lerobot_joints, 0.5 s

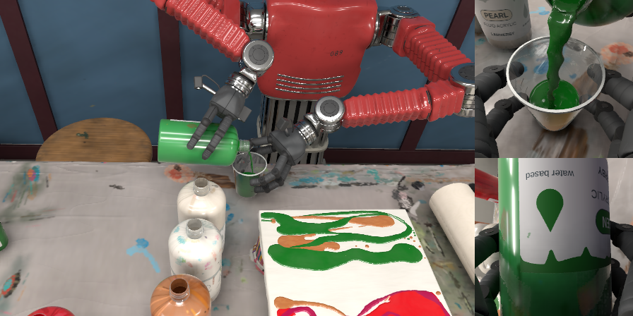R joints -21 138 42 131 -116 86 89, 570 -329 140, 63 -52 -58, -71 -9 -69, 82, tips 19 -48 146, 18 50 146, -18 42 146, -18 -40 146. L joints 110 13 -102 107 -151 32 -19, 558 -214 54, 43 -80 -42, -88 -47 -1, 62, tips 18 40 146, 18 -38 147, -18 -35 147, -18 37 146. Torso joints 202. Camera 1253 -296 752, -73 6 -68, 3 100 5
{"right_j1.pos": -21.1, "right_j2.pos": 137.6, "right_j3.pos": 42.1, "right_j4.pos": 130.6, "right_j5.pos": -115.9, "right_j6.pos": 86.3, "right_j7.pos": 88.5, "right_grip.pos": 65, "right_thumb_x.pos": 18.5, "right_thumb_y.pos": -48.3, "right_thumb_z.pos": 146.4, "right_index_x.pos": 18.4, "right_index_y.pos": 49.7, "right_index_z.pos": 146.4, "right_middle_x.pos": -18.4, "right_middle_y.pos": 41.9, "right_middle_z.pos": 146.1, "right_ring_x.pos": -18.4, "right_ring_y.pos": -40.4, "right_ring_z.pos": 146.0, "left_j1.pos": 109.5, "left_j2.pos": 13.4, "left_j3.pos": -102.2, "left_j4.pos": 106.6, "left_j5.pos": -151.2, "left_j6.pos": 32.2, "left_j7.pos": -18.7, "left_grip.pos": 49, "left_thumb_x.pos": 18.4, "left_thumb_y.pos": 40.3, "left_thumb_z.pos": 146.5, "left_index_x.pos": 18.4, "left_index_y.pos": -37.6, "left_index_z.pos": 146.5, "left_middle_x.pos": -18.4, "left_middle_y.pos": -35.3, "left_middle_z.pos": 146.5, "left_ring_x.pos": -18.4, "left_ring_y.pos": 36.6, "left_ring_z.pos": 146.4, "t1.pos": 201.7}

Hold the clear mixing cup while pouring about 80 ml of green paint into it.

{"right_j1.pos": -20.7, "right_j2.pos": 135.5, "right_j3.pos": 42.6, "right_j4.pos": 130.4, "right_j5.pos": -114.7, "right_j6.pos": 84.8, "right_j7.pos": 87.9, "right_grip.pos": 53, "right_thumb_x.pos": 18.0, "right_thumb_y.pos": -9.7, "right_thumb_z.pos": 138.4, "right_index_x.pos": 18.4, "right_index_y.pos": -3.6, "right_index_z.pos": 131.4, "right_middle_x.pos": -18.4, "right_middle_y.pos": -6.3, "right_middle_z.pos": 130.1, "right_ring_x.pos": -18.4, "right_ring_y.pos": 6.1, "right_ring_z.pos": 130.0, "left_j1.pos": 109.5, "left_j2.pos": 13.4, "left_j3.pos": -102.2, "left_j4.pos": 106.7, "left_j5.pos": -151.3, "left_j6.pos": 32.3, "left_j7.pos": -18.6, "left_grip.pos": 38, "left_thumb_x.pos": 18.4, "left_thumb_y.pos": 36.1, "left_thumb_z.pos": 146.2, "left_index_x.pos": 18.4, "left_index_y.pos": -30.0, "left_index_z.pos": 145.7, "left_middle_x.pos": -18.4, "left_middle_y.pos": -28.4, "left_middle_z.pos": 145.7, "left_ring_x.pos": -18.4, "left_ring_y.pos": 29.3, "left_ring_z.pos": 145.7, "t1.pos": 201.9}
